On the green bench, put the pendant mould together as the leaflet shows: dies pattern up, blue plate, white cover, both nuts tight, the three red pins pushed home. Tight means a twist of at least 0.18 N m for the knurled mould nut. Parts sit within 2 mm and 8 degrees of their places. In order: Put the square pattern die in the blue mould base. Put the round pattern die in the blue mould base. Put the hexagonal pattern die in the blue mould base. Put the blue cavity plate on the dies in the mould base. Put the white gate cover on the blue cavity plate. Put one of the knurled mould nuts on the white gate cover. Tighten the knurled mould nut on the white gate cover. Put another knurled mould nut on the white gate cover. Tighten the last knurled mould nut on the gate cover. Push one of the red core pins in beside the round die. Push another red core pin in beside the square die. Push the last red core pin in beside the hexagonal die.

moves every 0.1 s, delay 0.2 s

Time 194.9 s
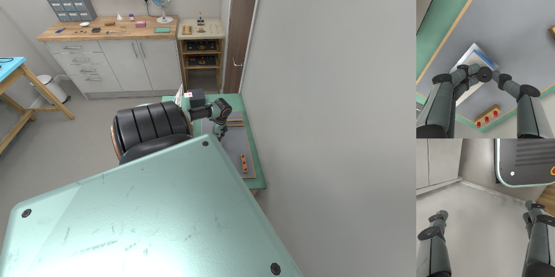C554 R553764185504600498460504591126t500425646i512574647m488574647e524631177 L510686385500600500574500567019t500518645i512482647m488482646e448605341 E565554

L499498499500459500500
L499498499500449500500
L499499498500445499500
L498499498500443499500
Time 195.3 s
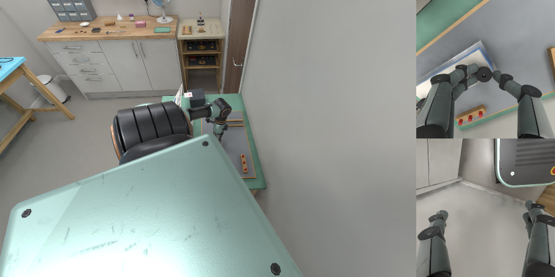C554 R553764185504600498460504591126t500425646i512574647m488574647e524631177 L510686385500600500545499589024t500521645i512480647m488479647e448604341 E565554

L498499498499443500500
L499499498499443500500t500501500i500499500m500499500
L500499498500444500500
L500499498500444500500
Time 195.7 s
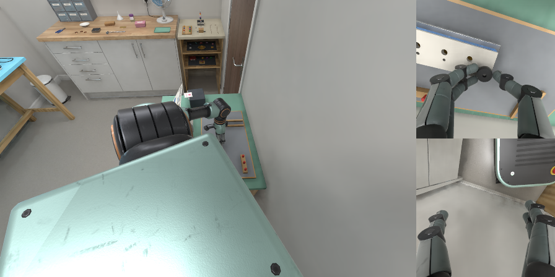C554 R553764185504600498460504591126t500425646i512574647m488574647e524631177 L510686385501600500467500595024t500521645i512480647m488480647e447604342 E565554

L499498498500444500500
L499498498500443499500
L499499498500444499500
L500499498499444500500
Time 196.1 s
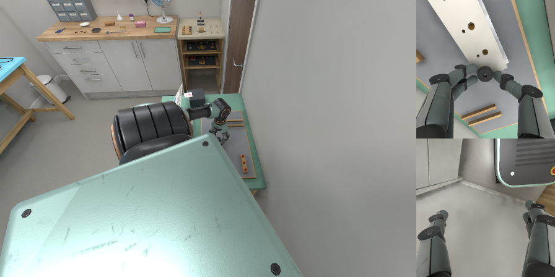C554 R552764185504600498460504591126t500425646i512574647m488574647e524631177 L510686385500600500409500542026t500522645i512479647m488479647e447604341 E565554

L500499498499445500500
L501499498500444500500
L500499498500444500500
L501498498500443500500
